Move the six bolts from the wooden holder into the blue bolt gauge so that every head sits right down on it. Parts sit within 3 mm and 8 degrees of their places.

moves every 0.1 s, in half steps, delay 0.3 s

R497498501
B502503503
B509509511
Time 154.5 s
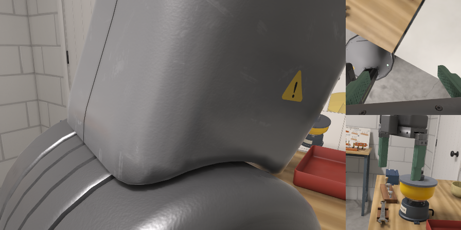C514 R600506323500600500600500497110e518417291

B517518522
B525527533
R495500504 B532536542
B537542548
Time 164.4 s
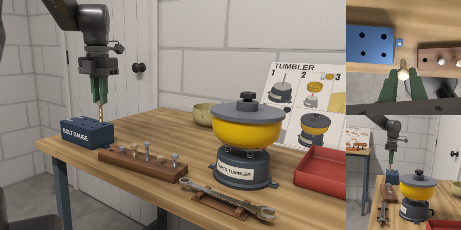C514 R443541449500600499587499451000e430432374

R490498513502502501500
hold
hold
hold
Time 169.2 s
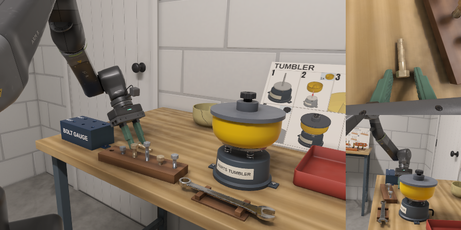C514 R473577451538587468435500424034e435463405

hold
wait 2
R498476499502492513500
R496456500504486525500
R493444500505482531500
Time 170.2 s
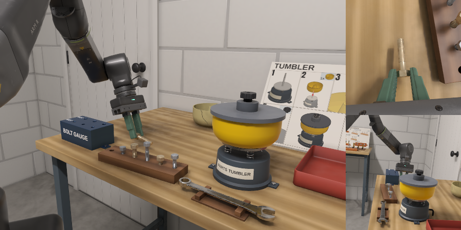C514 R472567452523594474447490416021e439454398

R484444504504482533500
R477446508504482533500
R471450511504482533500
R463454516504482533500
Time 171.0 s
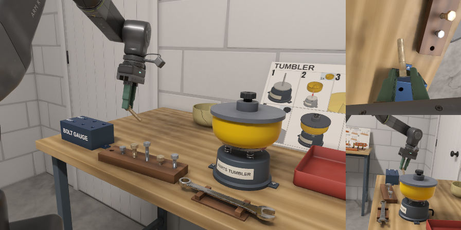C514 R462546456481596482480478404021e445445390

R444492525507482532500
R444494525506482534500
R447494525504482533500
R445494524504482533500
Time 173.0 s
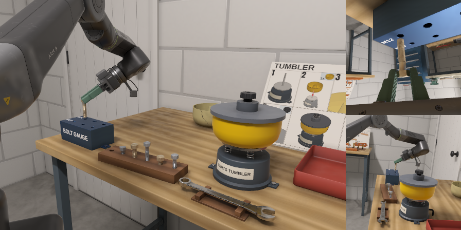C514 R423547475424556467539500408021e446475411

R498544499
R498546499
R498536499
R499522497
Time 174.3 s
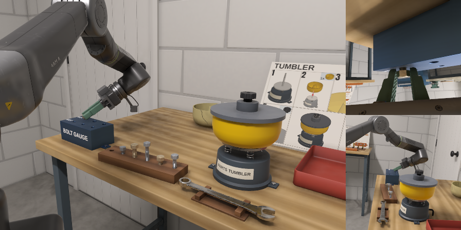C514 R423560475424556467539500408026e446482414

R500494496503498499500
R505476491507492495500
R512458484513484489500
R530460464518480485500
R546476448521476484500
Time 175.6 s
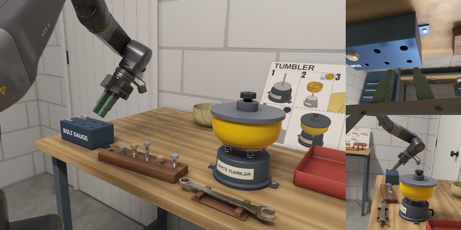C514 R443553454451581467570513429031e446454398

R558500439519474483500
R557500441520474481500
R555500440522476482500
R555500440522476482500
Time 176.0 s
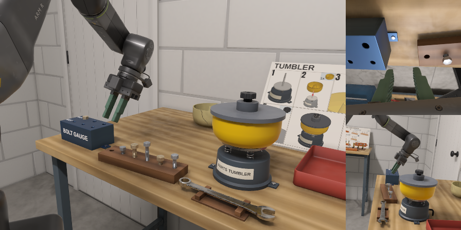C514 R456554441467590472583513446031e447443387

R556500442522476482500
R556500442521476484500
R556498442519476483500
R553498443519476483500
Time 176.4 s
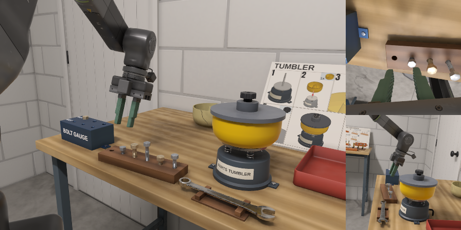C514 R469554429484597483593509464031e448434375

R543498453517480487500
R531498467513486489500
R516498484
R504500493
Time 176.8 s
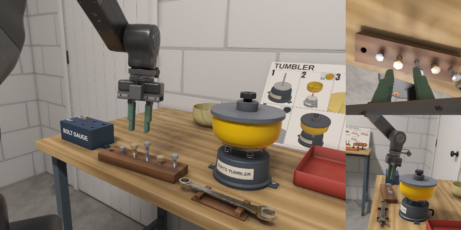C514 R481555417497600496598502482031e449428365

hold
hold
hold
hold
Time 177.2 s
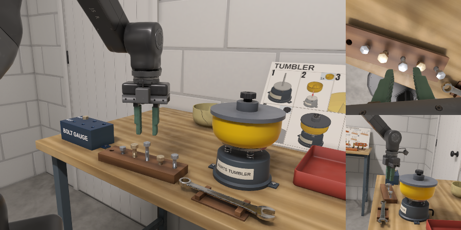C514 R484555414500600500599500486031e449427363

R498498499
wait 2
R498518499500498500500
R498538499
R498538499
R497524498
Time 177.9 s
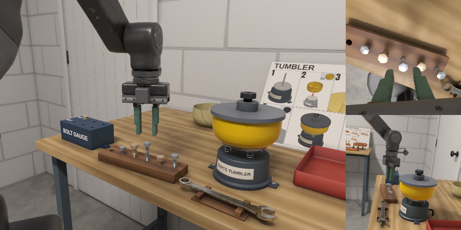C514 R484556414500600500599500487031e450428364

R498510496
R499502497
hold
R498498499500500500469
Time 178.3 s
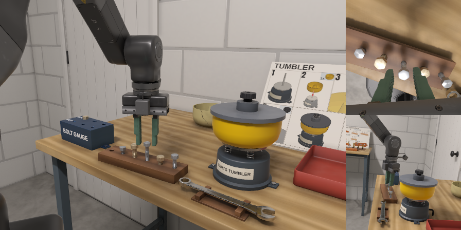C514 R484562414500600500599500487031e451430368

hold
hold
hold
hold
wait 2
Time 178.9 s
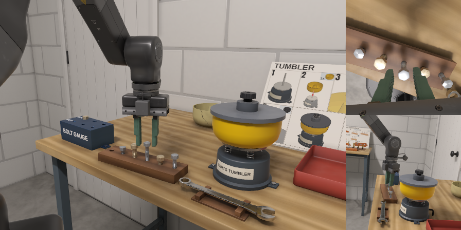C514 R484562414500600500599500487016e451430368

hold
R499472497
R498444499
R490420506500504500500
R478412515500508500500
R456428532500516500500
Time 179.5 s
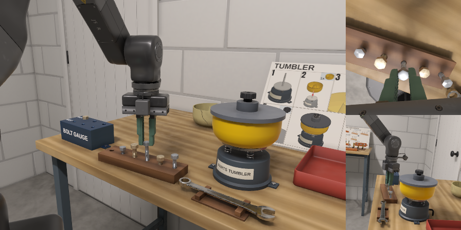C514 R484558414500600500599500487016e450428364

R434454550500520500500
R421478561500522500500
R417492563502524501500
R417500563502524501500
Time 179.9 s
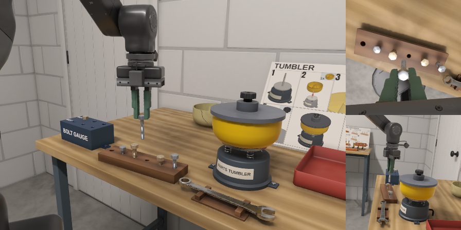C514 R477542419500600500598500479016e443424358

R417502563502522501500
R417502563500522500500
R417500563500524500500
R417500563502524501500
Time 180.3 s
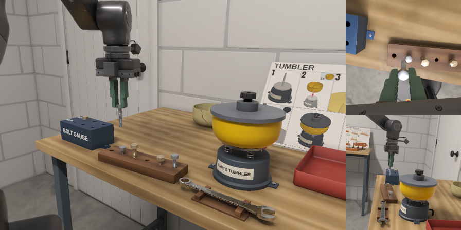C514 R459541433501600500592499462016e436427364

R417500563502522501500
R422504559502518501500
R428508553502512501500
R448512539
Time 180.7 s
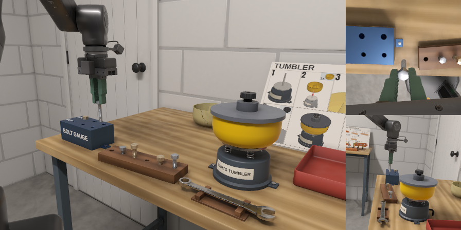C514 R441541448501600500584499446016e429432373

R467514525
R485510510
hold
hold
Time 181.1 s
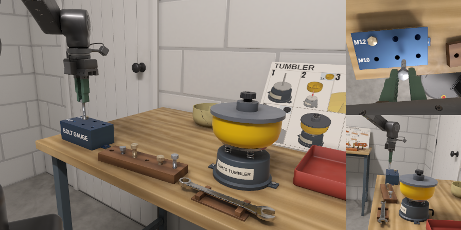C514 R428544458501600500580499440016e423437380

hold
hold
hold
R501498498
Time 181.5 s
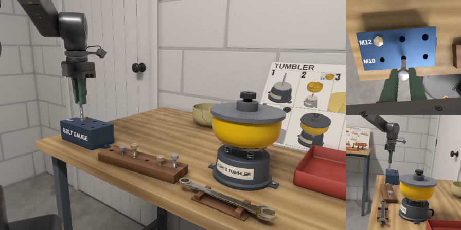C514 R427545459500600500580500440016e423437380

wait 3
R501506498500502500500
R503514499
R500518500
R501518498
R499524497
R501532498
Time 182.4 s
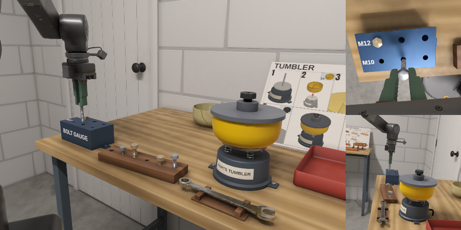C514 R427547459500600500580500440016e423438382

R501542498
R501546498
R502542497
R502530497
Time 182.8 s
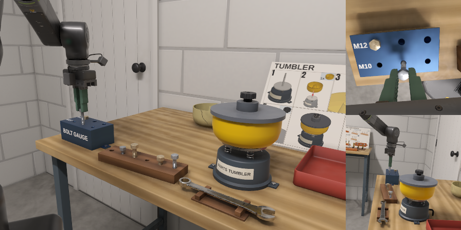C514 R427553459500600500580500440016e422441385

R501514498
R499504497
hold
hold
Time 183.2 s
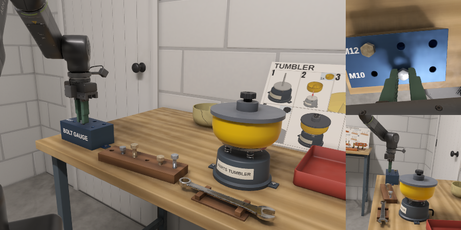C514 R427562459500600500580500440016e422444388

R501498498500500500515
hold
hold
hold
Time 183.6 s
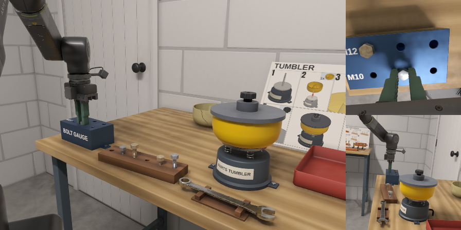C514 R427562459500600500580500440016e422444388

R500494496
R508474491
R517454482
R543456462500498500500
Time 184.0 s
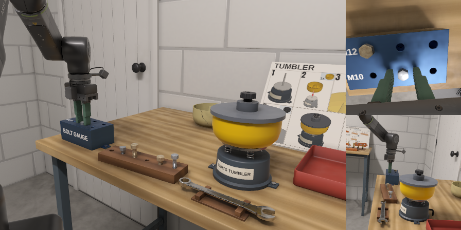C514 R428561459500600500580500440031e422444388

R566472441
R579488430
R580498429
R579500430
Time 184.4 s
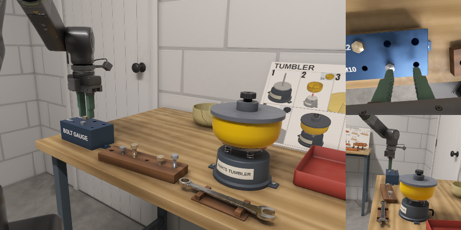C514 R436554452500600500580500440031e427437380

R579500430498498499500
R580500429
R579502428500498500500
R577506431
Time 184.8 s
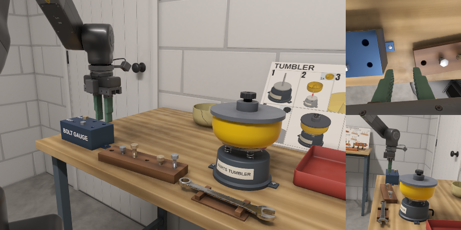C514 R454554437500600500581500441031e435431372

R570510439
R549516454
R528520472
R512514486
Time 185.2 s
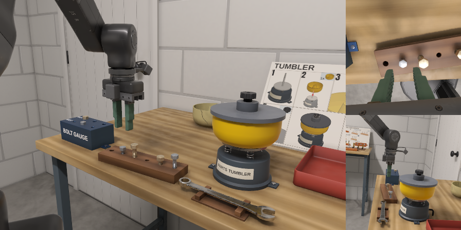C514 R471555423499600500581501442031e443428367

hold
hold
hold
hold
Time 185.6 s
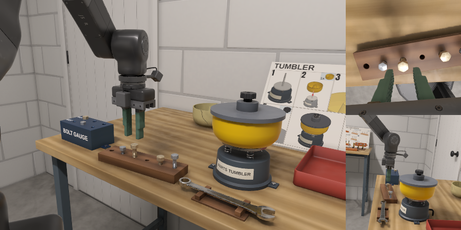C514 R475558419500600500581500442031e446429367

hold
R497500498
hold
R498498499
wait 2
R500520500
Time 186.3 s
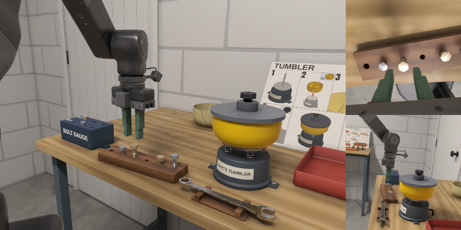C514 R475558419500600500581500442031e446429367

R500538500
R500538500
R499524497
R499510497
hold
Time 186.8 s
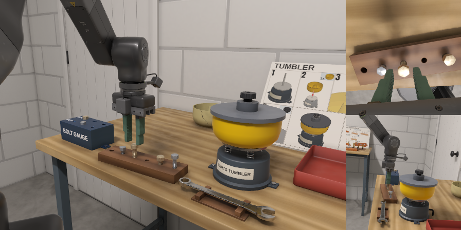C514 R475564420500600500581500442031e447432372

hold
R499498497500500500469
hold
hold
hold
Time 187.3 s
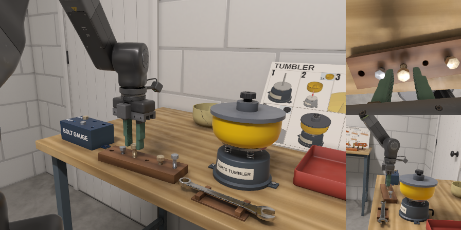C514 R475566420500600500581500442031e447432373

hold
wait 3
R498472499
R497442501
R492418507
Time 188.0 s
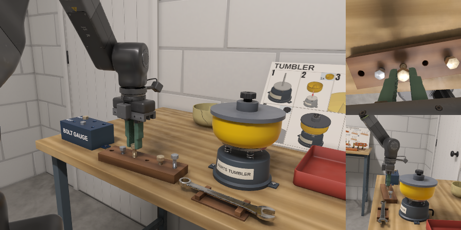C514 R475566420500600500581500442018e447432373

R482412520
R463428544500502500500
R447454569
R437482581
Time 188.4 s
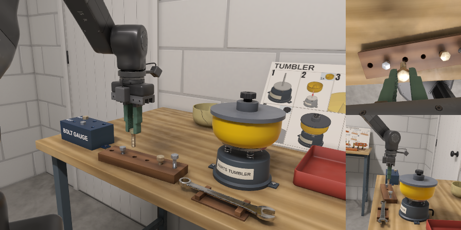C514 R473551422500600500581500441018e444427363

R435496585500502500500
R436500583
R437502581
R438504580
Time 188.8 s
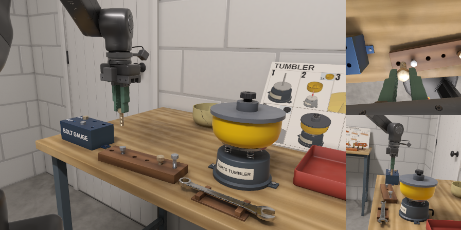C514 R461545438500600499580499440018e438429369

R442508573
R457512554
R474514533502502501500
R489510512
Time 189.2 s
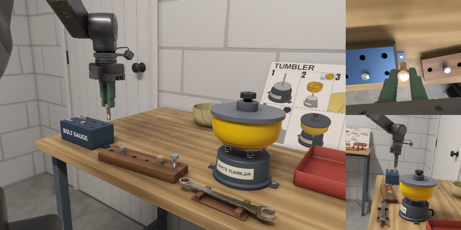C514 R447546456500600499580499440018e432437380

hold
R499498497
hold
hold
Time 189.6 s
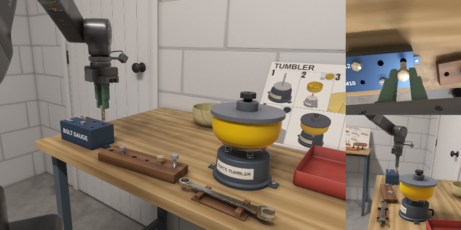C514 R444549460500600500579500439018e431439384

R501506498
R501514498
R501518498
R498516499
R499522497
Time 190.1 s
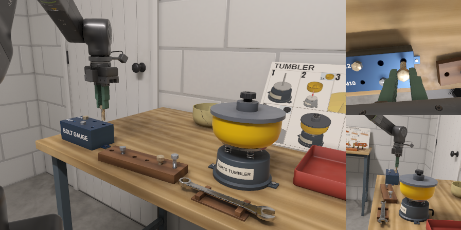C514 R444550460500600500580500439018e431440385

R499530497
R499534497
R499532497
R499524497
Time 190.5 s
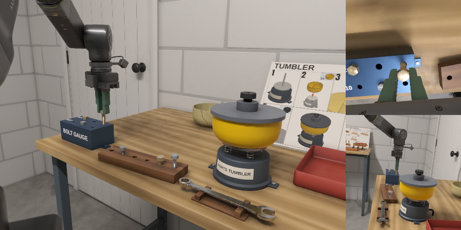C514 R444555461500600500580500439018e431442387

R499516497
hold
R500500500
hold
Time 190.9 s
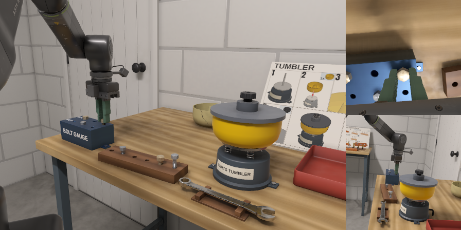C514 R444561461500600500580500439018e431445390

hold
R499498497500500500513
hold
hold
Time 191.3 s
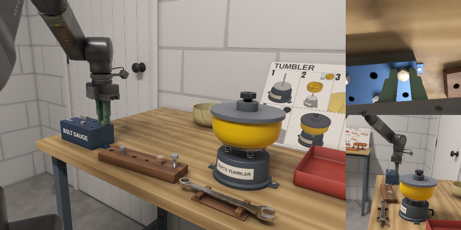C514 R444562461500600500580500439018e431445390

hold
R499494497
R505474491
R515454481
R539456460500498500500
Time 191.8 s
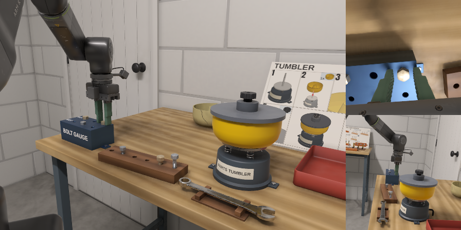C514 R444561461500600500580500439031e431445390

R560472440500496500500
R570488430500496500500
R572496426500496500500
R572500426500494500500
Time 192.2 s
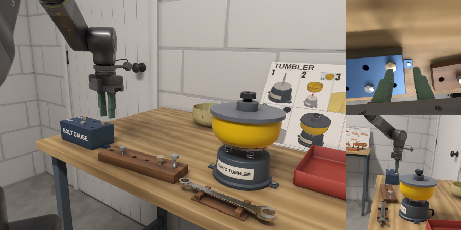C514 R452554453500600500580500441031e435438382

R572500426501494498500
R572500426499494497500
R572498426498494499500
R572498426500494500500
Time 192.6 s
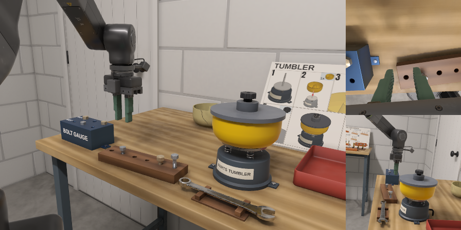C514 R468554438500600500583501444031e442433374

R572500426500496500500
R572500426498496499500
R571502425499494497500
R568506430
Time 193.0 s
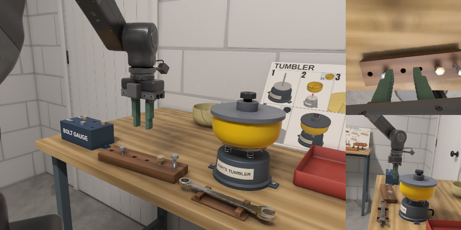C514 R484554422499600500585501447031e450429367

R561510438
R542518455
R523520472
R510514487
